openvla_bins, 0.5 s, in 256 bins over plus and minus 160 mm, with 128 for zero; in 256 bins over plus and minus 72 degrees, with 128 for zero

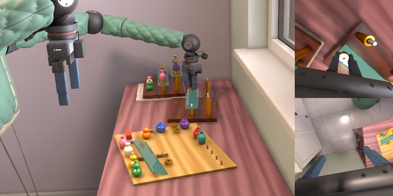R -174 -15 990, 7 95 31, 4 -32 95, 110. L 214 -54 2091, 7 95 31, 40 26 -88, 24. Base. Camera 1463, -7 -95 -31

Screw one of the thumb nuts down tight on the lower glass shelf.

128 128 128 128 128 128 255 128 128 128 129 135 130 18 128 128 128
